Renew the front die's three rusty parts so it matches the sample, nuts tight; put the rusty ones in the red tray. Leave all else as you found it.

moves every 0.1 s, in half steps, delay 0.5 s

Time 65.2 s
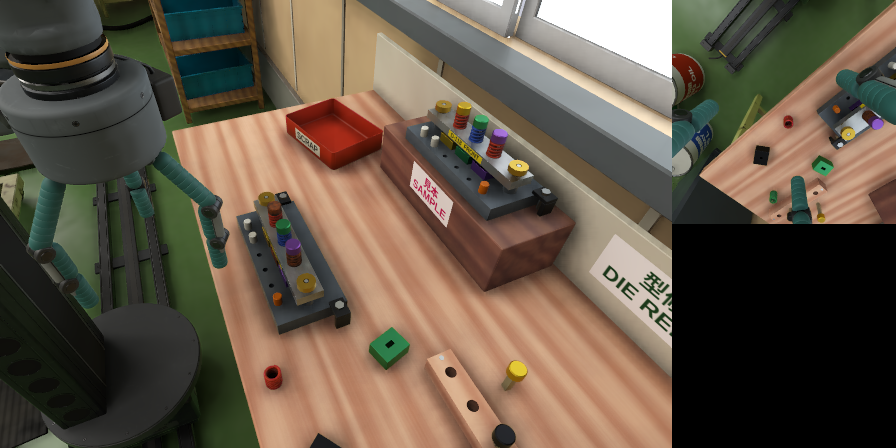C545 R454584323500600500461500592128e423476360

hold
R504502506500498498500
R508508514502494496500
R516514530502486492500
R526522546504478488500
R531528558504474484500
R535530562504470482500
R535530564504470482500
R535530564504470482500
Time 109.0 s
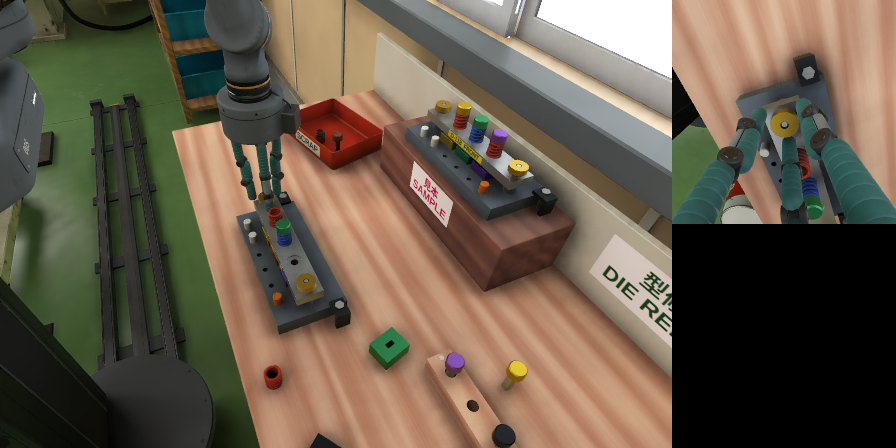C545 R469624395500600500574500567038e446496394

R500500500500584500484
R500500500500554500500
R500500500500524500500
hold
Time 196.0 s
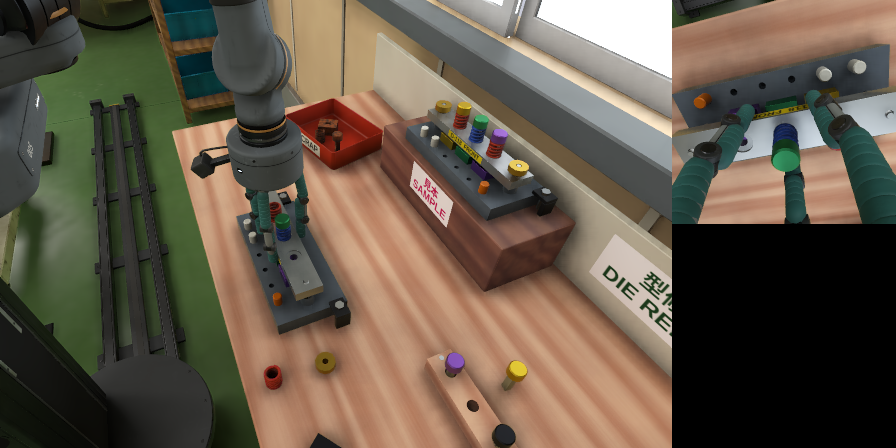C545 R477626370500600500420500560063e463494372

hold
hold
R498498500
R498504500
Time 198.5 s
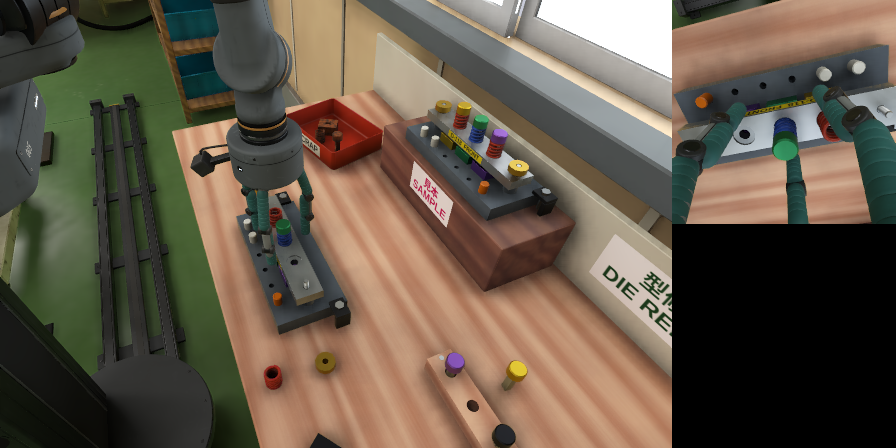C545 R477624370500600500420500560080e463494373

R469516600500418500500
R469540600500418500500
R469554596500418500500
R471554592500420500500
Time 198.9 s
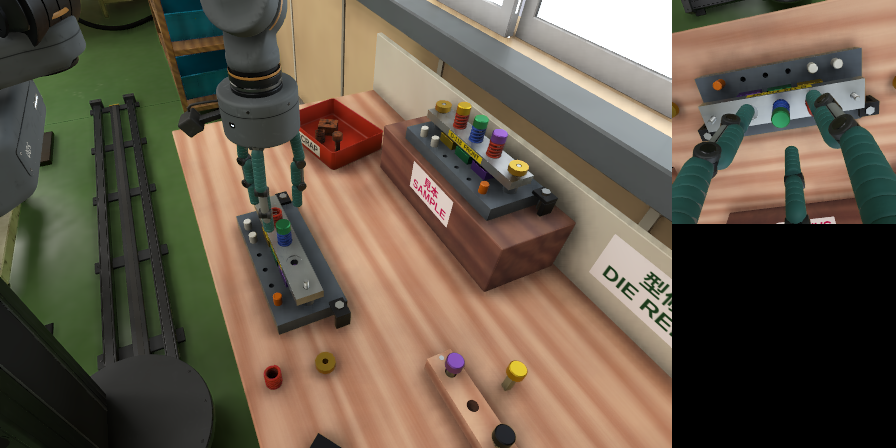C545 R476607375500600500412500548055e450480377

R469554592500422500500e507544580
R471554590502426500500e501548580
R475556578502436498500e501548572
R481554562502448498500e505550562
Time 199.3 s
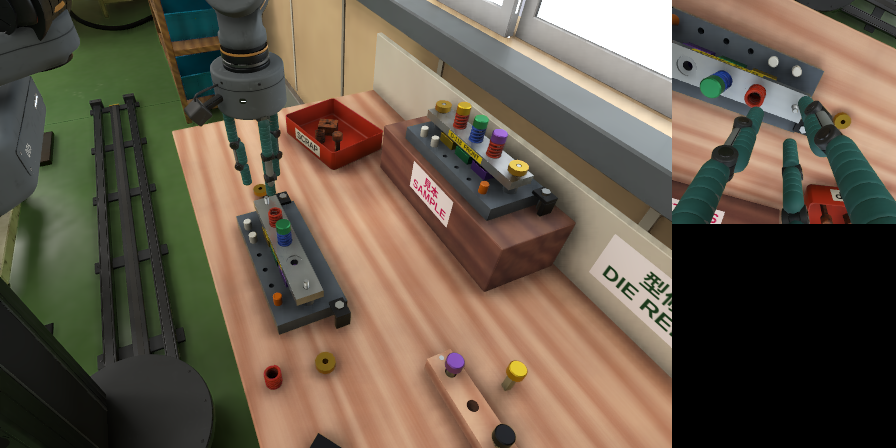C545 R469614395500600500401500489044e451484393

R490544538500468500500
R496530516500488500500
R498516502
R498506498
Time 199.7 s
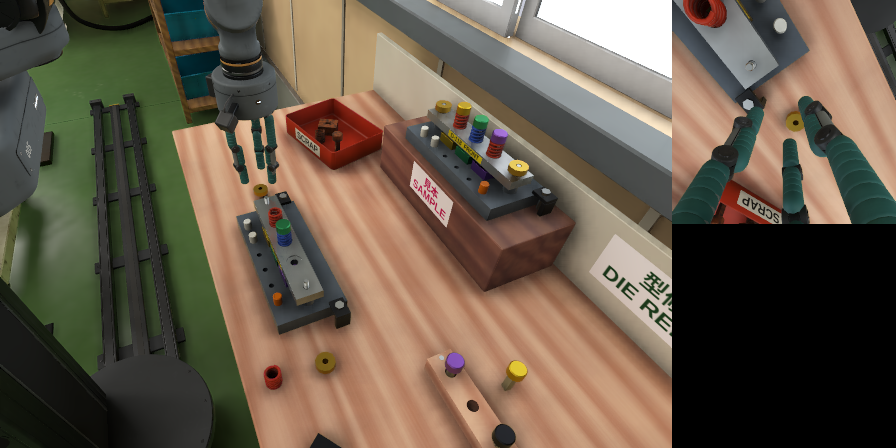C545 R464624412500600500418500443044e452491405

hold
hold
R502510500
R502522498
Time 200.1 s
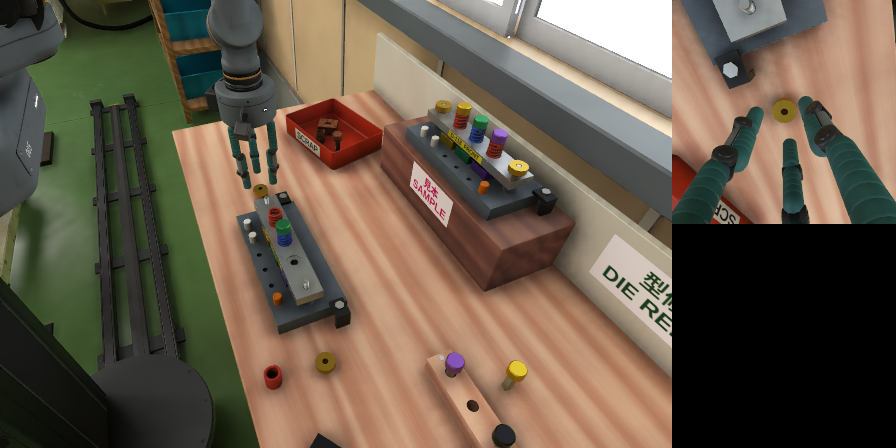C545 R462633419500600500431500428044e453500415

R500526498
R500522500
R500516500
R500510500500500498476
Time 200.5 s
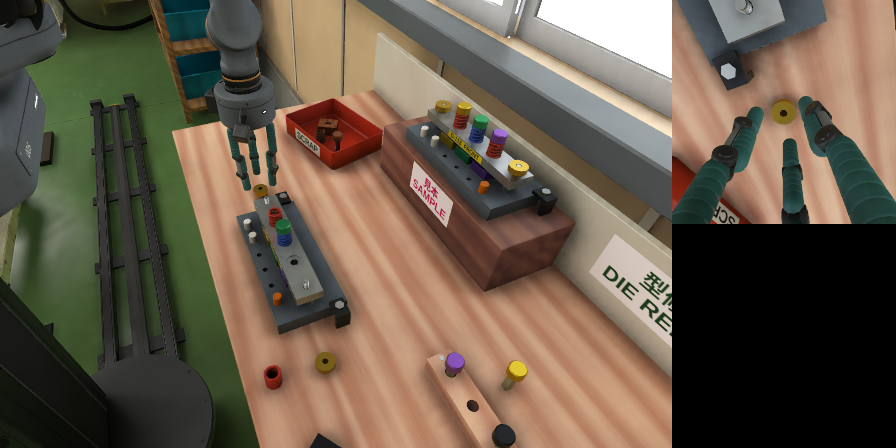C545 R461633419500600500431500428044e454501415

R500506500
R500504500
Re470508492
Re470506492
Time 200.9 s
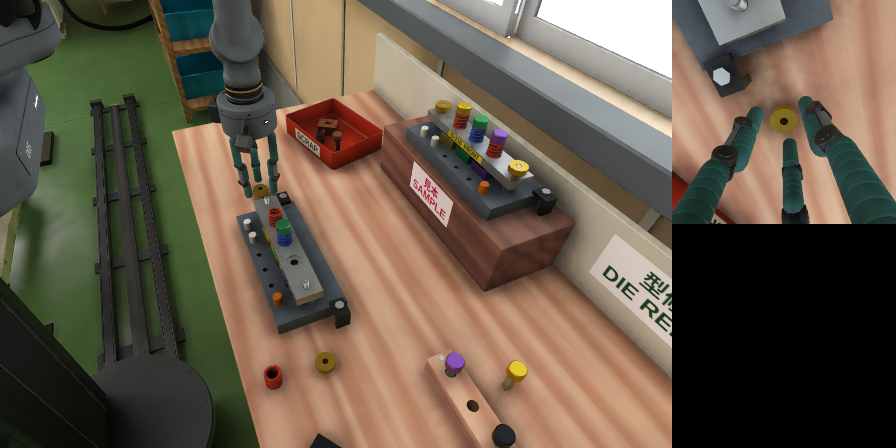C545 R462639419500600500430500428044e456506416

Re468506492
R500500500e468506492
Re468506492
Re468506492
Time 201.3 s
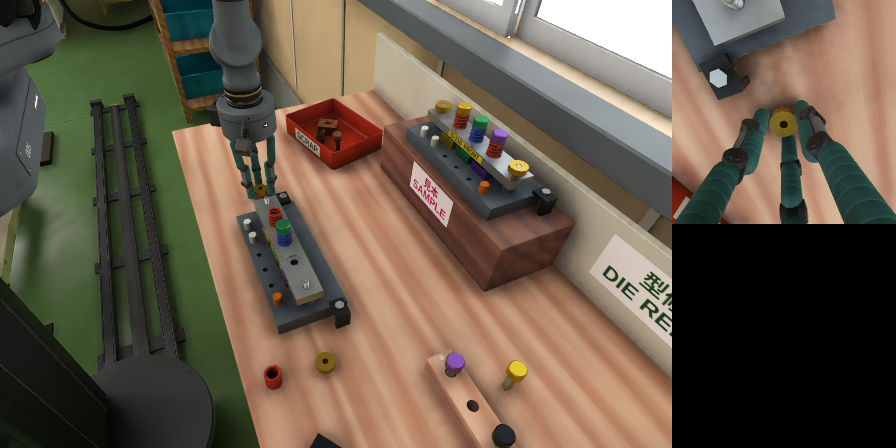C545 R462640419501600500431501428028e456507416

Re468506492
Re468506492
Re468506492
hold
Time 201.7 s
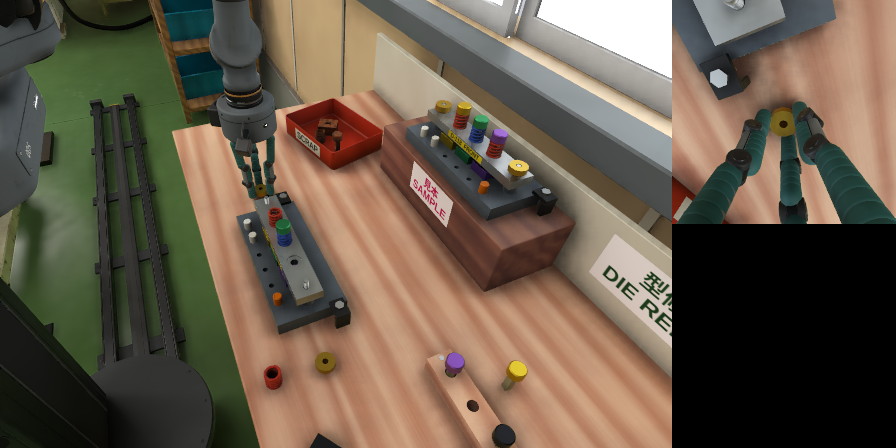C545 R462640419501600500430501428027e456507416

hold
R500484498500498500500
R502464490500492502500
R510442468500474502500
R519426446500454500500
R525422428498442500500e491428430
R525426420498436502500e487434422
R525442424498436502500e495450428
R523466434500444502500e505474440
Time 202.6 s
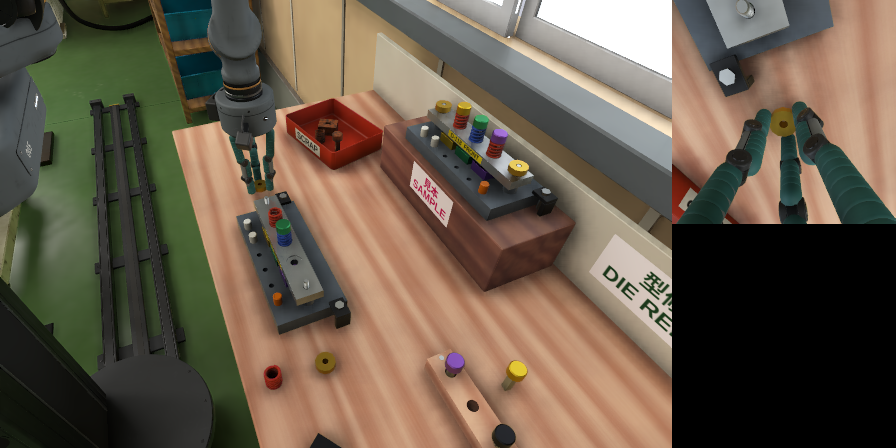C545 R462635417501600500434500425027e455504414

R514496456500464502500e518496462
R506516482500486500500
R502516498
R500506502
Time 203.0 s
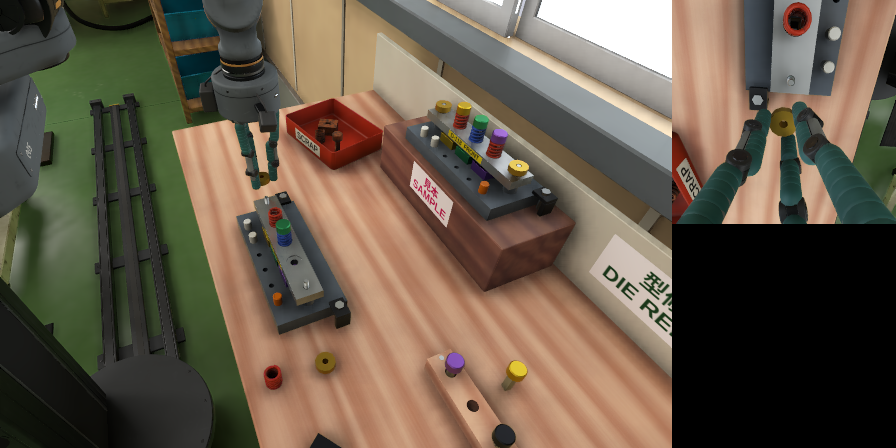C545 R467619402501600500471500404027e453489400

hold
hold
hold
hold
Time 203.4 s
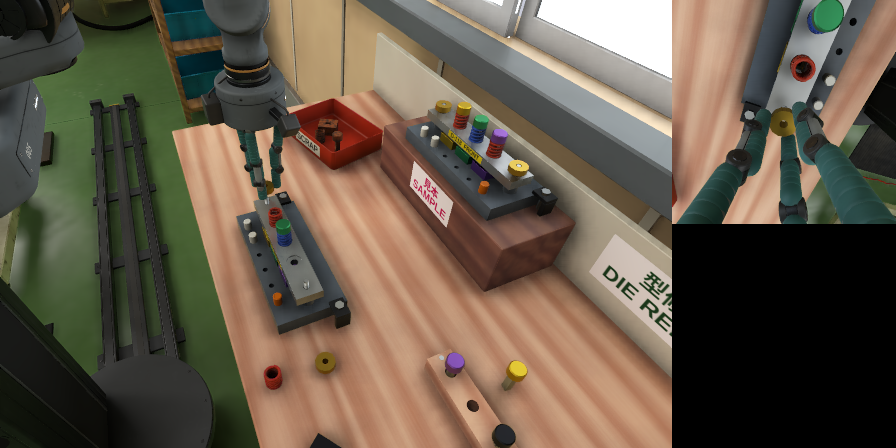C545 R470618395500600500493500400027e457487392

hold
R502500500
hold
hold
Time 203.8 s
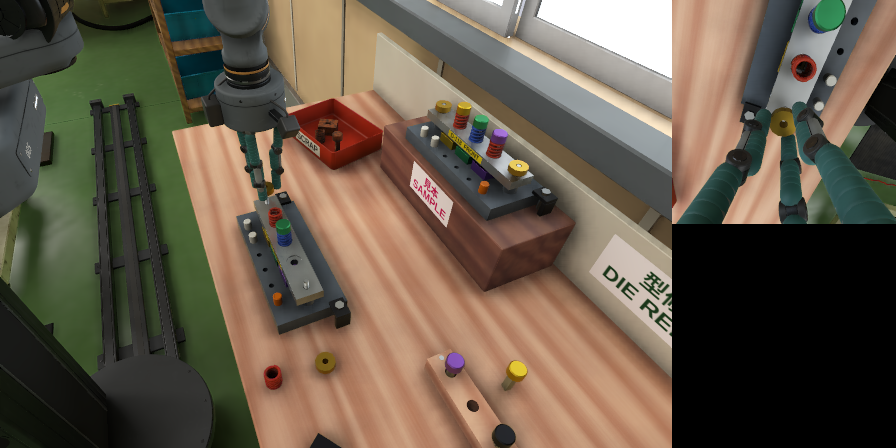C545 R469619395500600500493500400027e457487392

hold
R498502500500516500500
R498504500500532500500
R498506500498538500500
R498506498498534500500
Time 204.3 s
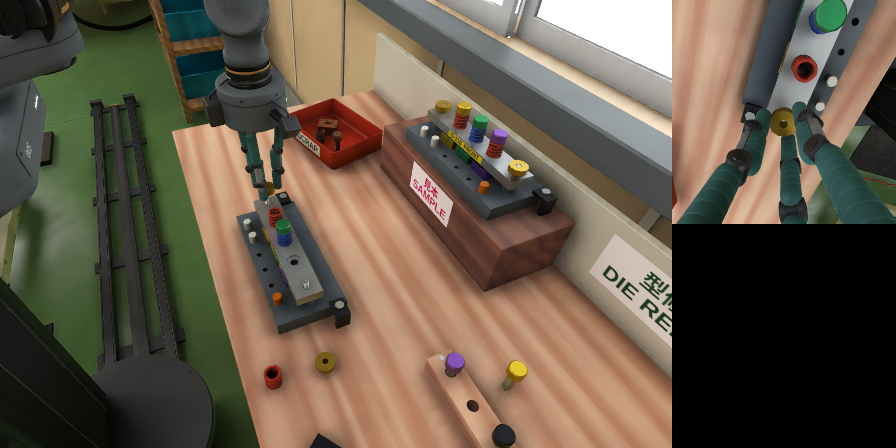C545 R470619395500600500493500400027e457487392

R498508498500520500500
R498510500
R500512500
R500512500
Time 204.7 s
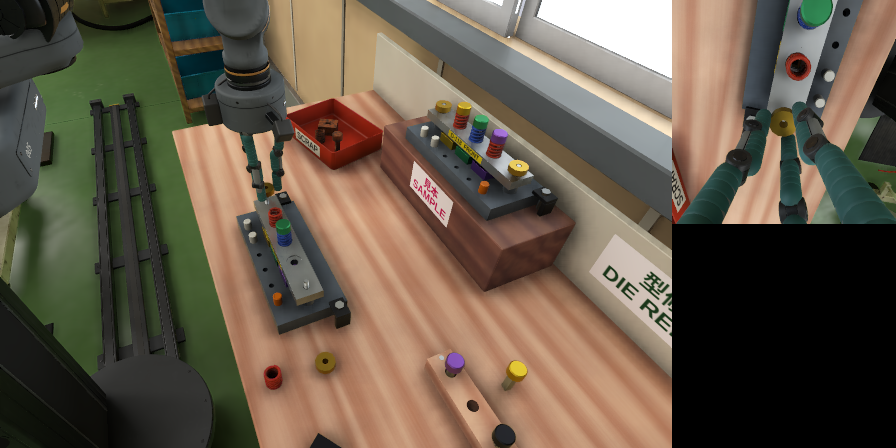C545 R470619395500600500478500403027e457488392

R500512500
R500510500
hold
hold
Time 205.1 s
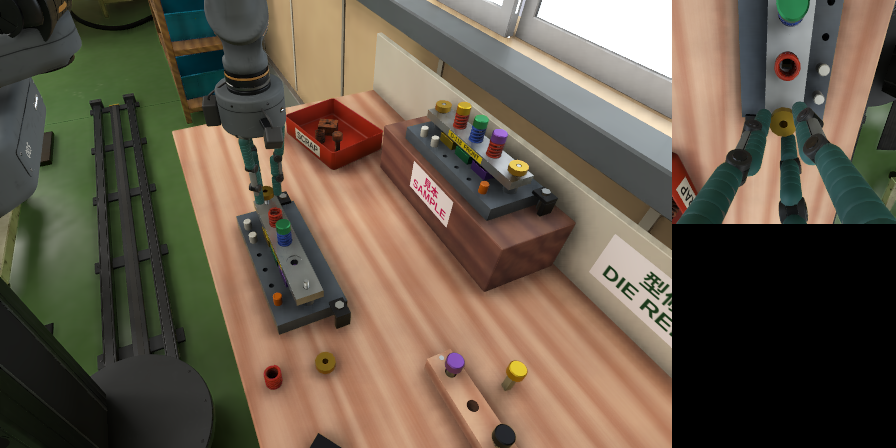C545 R469621395500600500466500406027e458489392

R500504500500538500500
R500504500500578500500e480508504
R500504500500600500500
R500504500500610500500
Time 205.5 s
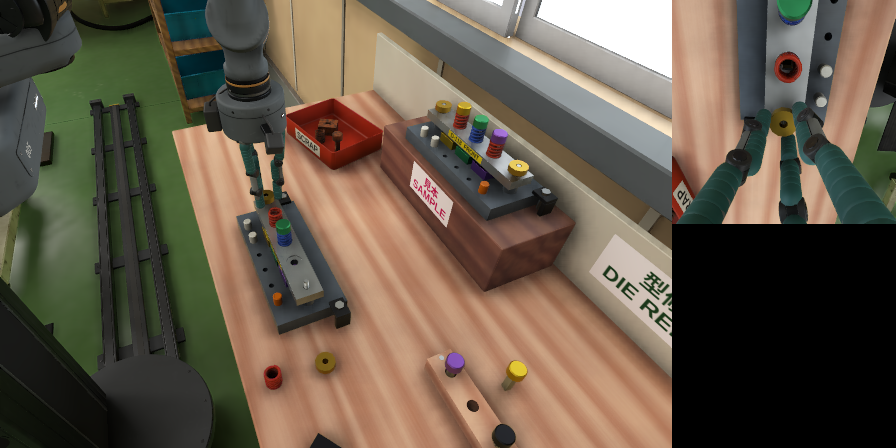C545 R469623395500600500466500406027e459491393

R500502498500614502500e482508502
R500502498500614500500
R498502498500616500500
R498502498500614500500
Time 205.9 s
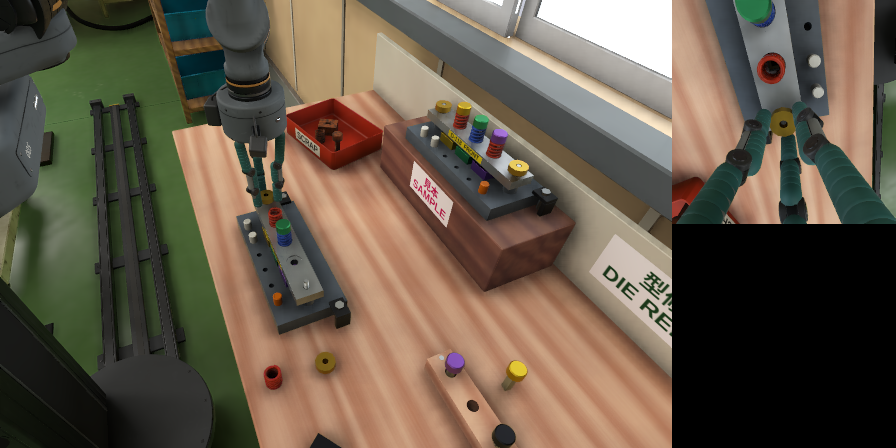C545 R469623395500600500435500424027e458492393

R498502498500614500500
R498502498502614500500
R498502498500612500500
R498502498500614500500
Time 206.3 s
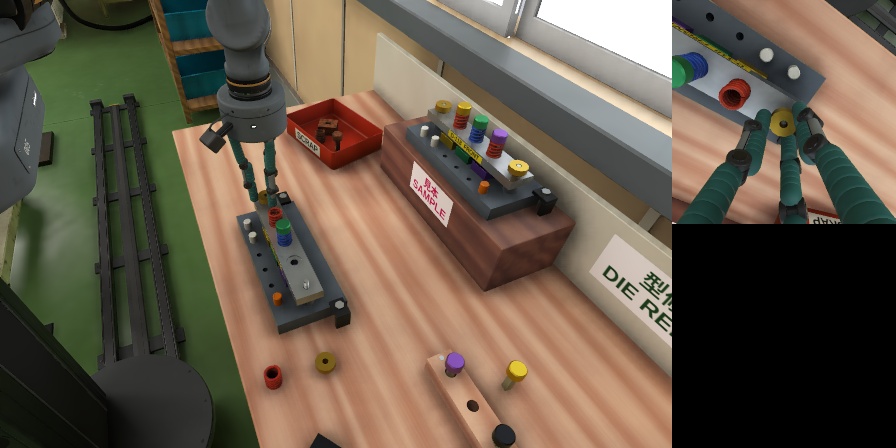C545 R469623395500600499400500497027e454493393

R498502498500614500500
R498502498500614500500
R498502498500614498500
R498502498500614500500
